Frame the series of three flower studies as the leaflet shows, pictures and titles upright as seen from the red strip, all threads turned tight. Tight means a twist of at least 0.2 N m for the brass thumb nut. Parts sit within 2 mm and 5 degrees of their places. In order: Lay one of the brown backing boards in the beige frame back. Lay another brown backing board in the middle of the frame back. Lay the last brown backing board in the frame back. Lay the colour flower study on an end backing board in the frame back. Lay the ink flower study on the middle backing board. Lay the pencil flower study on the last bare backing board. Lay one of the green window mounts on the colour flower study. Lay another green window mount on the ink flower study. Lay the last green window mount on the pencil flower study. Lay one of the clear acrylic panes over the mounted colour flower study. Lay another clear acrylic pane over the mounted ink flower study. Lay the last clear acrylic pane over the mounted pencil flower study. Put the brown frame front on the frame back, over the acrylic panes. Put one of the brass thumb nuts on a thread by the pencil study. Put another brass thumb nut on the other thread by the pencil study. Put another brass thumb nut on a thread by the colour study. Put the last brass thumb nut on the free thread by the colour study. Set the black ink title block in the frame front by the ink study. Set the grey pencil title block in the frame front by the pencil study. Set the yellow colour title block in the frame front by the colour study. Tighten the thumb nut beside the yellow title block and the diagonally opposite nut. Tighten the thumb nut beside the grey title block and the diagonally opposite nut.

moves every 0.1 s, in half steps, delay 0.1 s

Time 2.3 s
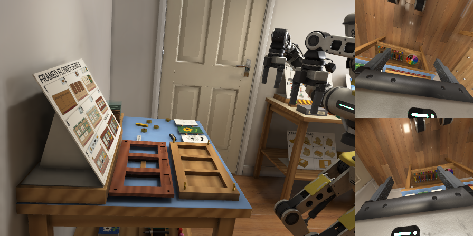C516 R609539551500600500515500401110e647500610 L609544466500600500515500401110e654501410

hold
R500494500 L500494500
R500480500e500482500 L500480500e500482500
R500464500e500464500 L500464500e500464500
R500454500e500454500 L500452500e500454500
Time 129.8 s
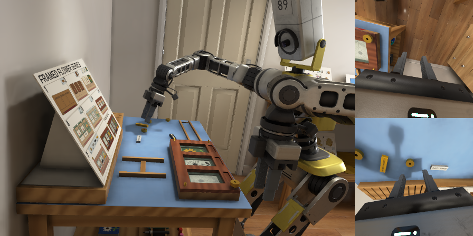C516 R471587522469594486540500408045e530521586 L552572373500600500512500401036e624517363

R500522500
hold
hold
hold
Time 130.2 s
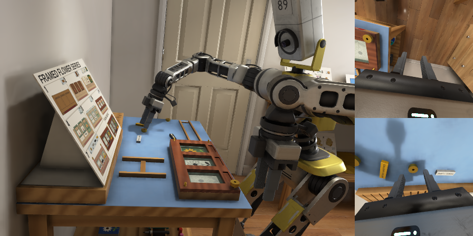C516 R470593523468594486540500408047e530523586 L552572372500600500512500401036e624517363

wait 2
R497512499500500500496
R497524499500500500491
R498530501
R500526500
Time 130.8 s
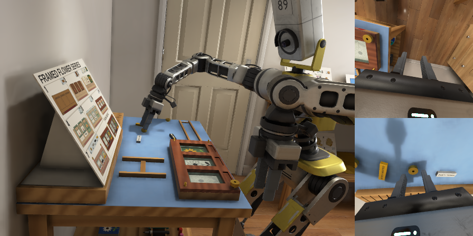C516 R470595522468594486540500408038e529524586 L552573372500600500512500401036e624517363

R499516498
R499506498500500500476
hold
hold
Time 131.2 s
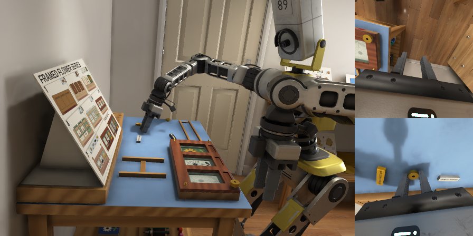C516 R470599522468594486540500408024e528525585 L552572372500600500512500401036e624517363

hold
R501496502
R501476502
R499452498
R501430491e507470502
R507422481500498500500
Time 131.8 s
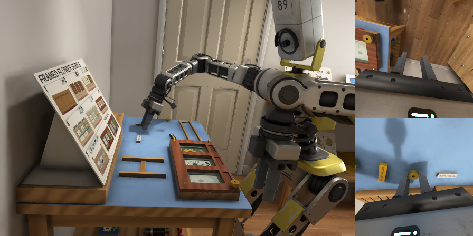C516 R470592522468594486540500408024e529522586 L552572373500600500512500401036e624517363

R517438453500494500500
R526464423499492498500
R532484406500490500500
R534494400500488500500
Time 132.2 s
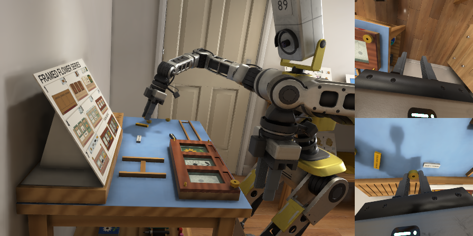C516 R473581513469594485543500410024e527518582 L552572373500600500512500401036e624517363

R534498400500488500500
R534500400500488500500e469484428
R534498401500488500500e474480424
R534498400500488500500
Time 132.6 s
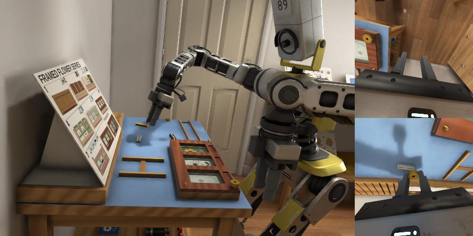C516 R482581489470594483552501414024e519513563 L552572373500600500512500401036e624517363

R534498400498488501500
R534498400497488499500
R534498401497488499500
R534498401500488500500
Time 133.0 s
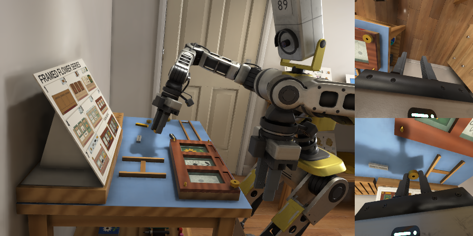C516 R489580467473594480559500419024e515513546 L552572373500600500512500401036e624517363

R534498400501488502500
R534500400500488500500e506500410
R534498401498488501500e510504411
R534498401498488501500e515508414
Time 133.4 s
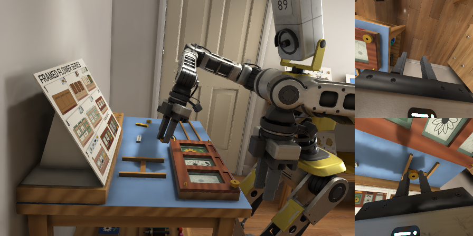C516 R495580449474594478565500424024e516513531 L552572372500600500512500401036e624517363

R532498402500488500500e521512412
R534498400500488500500e529514410
R534498401498488501500
R534500401498488501500
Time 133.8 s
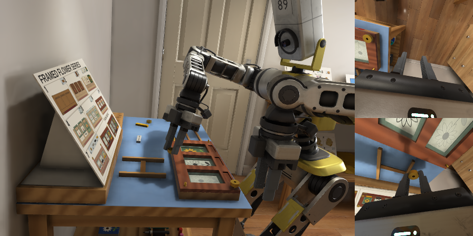C516 R502580427476594476571500430024e520516512 L552572372500600500512500401036e624517363

R532502402498488501500
R530508409500488500500
R522524435501492502500
R512536465499496503500
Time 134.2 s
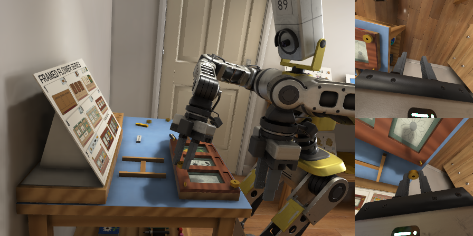C516 R510580407479594474577500436024e531522492 L552573372500600500512500401036e624517363

R502528487498498501500
hold
hold
hold
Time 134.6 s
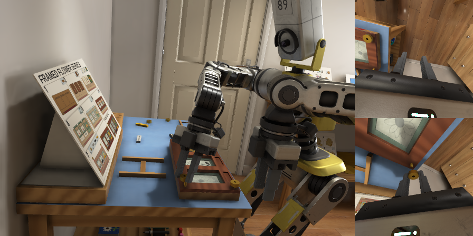C516 R511586402479594473579500438024e534526488 L552572373500600500512500401036e624517363

hold
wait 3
R505504509
R509510516
R508510512
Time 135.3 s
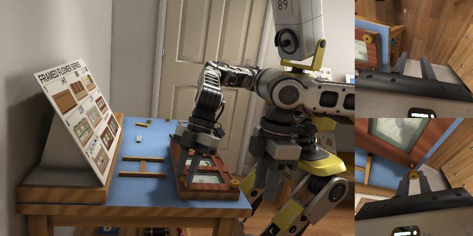C516 R512586403479594473579500438024e533526489 L552573372500600500512500401036e624517363

R503506503
R500504500
R500506500
R500506500
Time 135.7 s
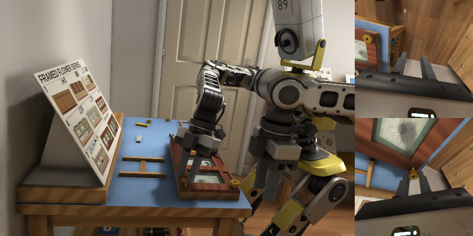C516 R512587404479594473579500438024e532525490 L552573372500600500512500401036e624517363

R500506500
R500506500
R501508502
hold
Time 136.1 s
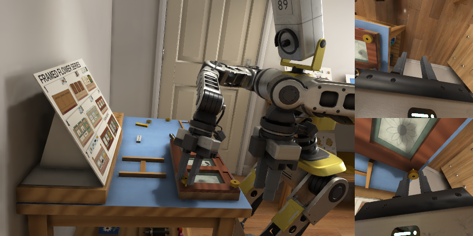C516 R513589404479594473579500438024e532526490 L552572372500600500512500401036e624517363

hold
hold
R500502500500500500511
hold
hold
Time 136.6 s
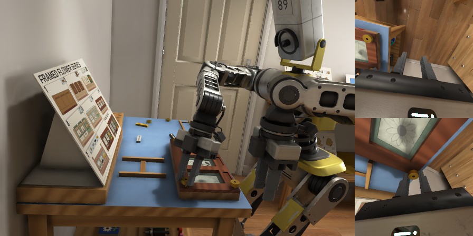C516 R513589404479594473579500438029e532526490 L552573372500600500512500401036e624517363

R500498500
R499486504500502500500
R497464511
R490456535501506497500
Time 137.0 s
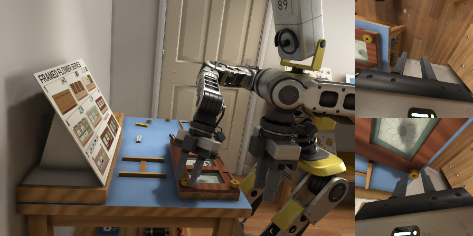C516 R512587405479594473578500437035e531524491 L552573372500600500512500401036e624517363

R481468569503514495500
R474484592503518495503
R473494603502518493500
R474500604504520492500
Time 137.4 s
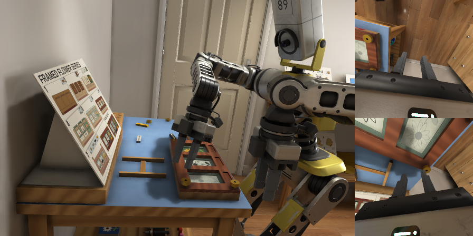C516 R509582417479595475573499431035e524519502 L552573373500600500512500401036e624517363

R472502605504520492500e470478585
R472504605504520492500
R474502604504520492500
R474502604504520492500
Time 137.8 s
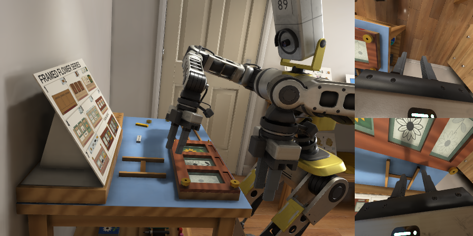C516 R503582439480596480562496422038e517514521 L552572372500600500512500401036e624517363

R471500603504520492500
R471502603504520492500
R474502604504520492503
R474500604504520492500e509492583
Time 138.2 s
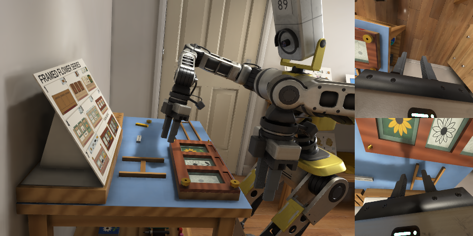C516 R497582462483597485549495413038e515514540 L552573373500600500512500401036e624517363

R473500603504520492500
R473500603504518492500
R473502603505518494500
R473502603503520495500
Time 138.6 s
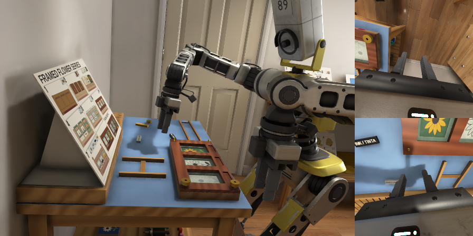C516 R492582484486598489536495407041e517513558 L552573372500600500512500401036e624517363

R475500602502520493500
R474500604504520492503
R473500603504520492500e528508556
R473502603504520492500e532504555
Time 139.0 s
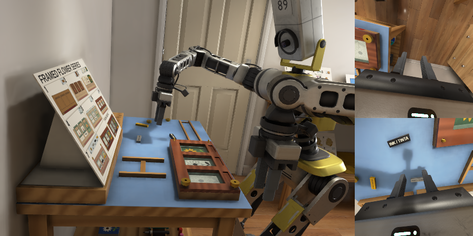C516 R485582509490599494520496402044e524517577 L552572373500600500512500401036e624517363

R473500603505520494500
R473500603505520494500
R473500603504520492500
R473502603502520493500
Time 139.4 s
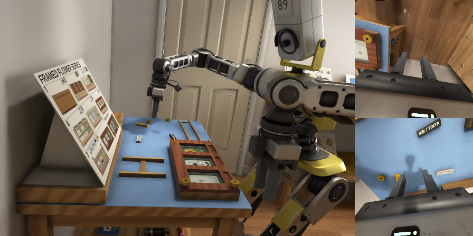C516 R480582528494600497507497400044e529518585 L552572373500600500512500401036e624517363

R475502602502520493500
R476512593505518494500
R480530577503514495500
R486546550503508497500
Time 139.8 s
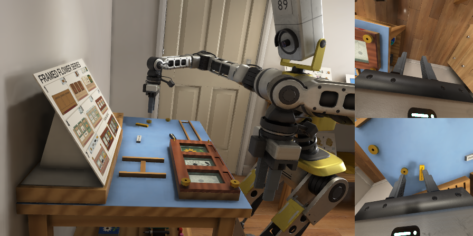C516 R475583549499600499492499400044e534522591 L552572373500600500512500401036e624517363

R495554525502504499500e497506499
R499542504e494504495
R500520500
hold
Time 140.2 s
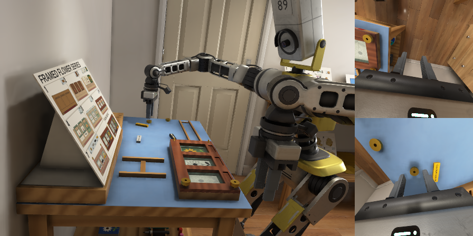C516 R473593556500600500489500401044e534524592 L552573372500600500512500401036e624517363

hold
hold
hold
R499512498
R497524499500500500494
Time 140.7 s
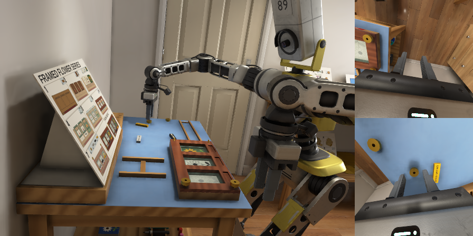C516 R473594556500600500489500401044e534524592 L552572372500600500512500401036e624517363

R498530501
R500526500
R500516500
R500506500500500500476
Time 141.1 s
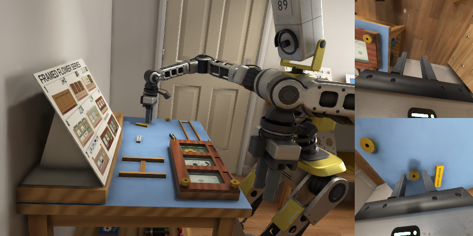C516 R473599556500600500488500401038e533526591 L552572373500600500512500401036e624517363

hold
hold
hold
R500496500
R500478500
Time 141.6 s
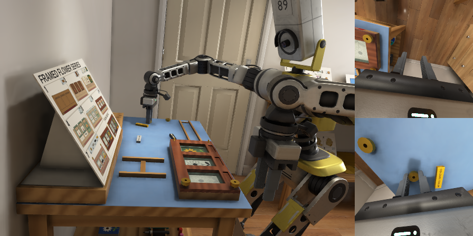C516 R473600556500600500488500401023e533526591 L552572373500600500512500401036e624517363

R499454498
R502432493
R506424486500496500500
R516438457500486500500
